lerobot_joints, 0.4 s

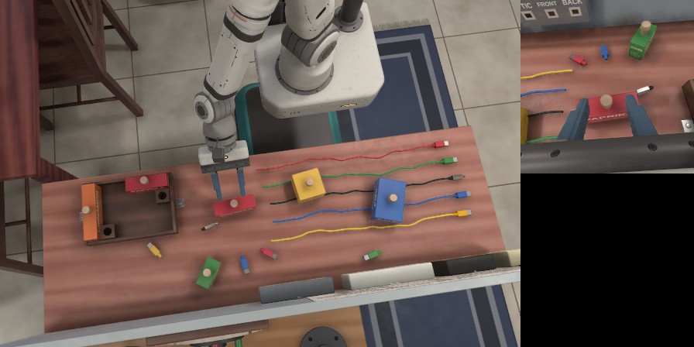R joints 54 8 143 94 36 40, 403 -263 104, 73 2 -69, 3 -100 0, 45. Torso joints 483. Camera 615 -221 1099, -24 3 -97, 14 99 0
{"j1.pos": 53.8, "j2.pos": 8.1, "j3.pos": 142.9, "j4.pos": 93.6, "j5.pos": 36.4, "j6.pos": 40.3, "grip.pos": 41, "t1.pos": 482.6}

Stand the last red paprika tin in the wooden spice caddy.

{"j1.pos": 53.1, "j2.pos": 8.7, "j3.pos": 142.8, "j4.pos": 95.0, "j5.pos": 36.1, "j6.pos": 39.4, "grip.pos": 41, "t1.pos": 482.6}
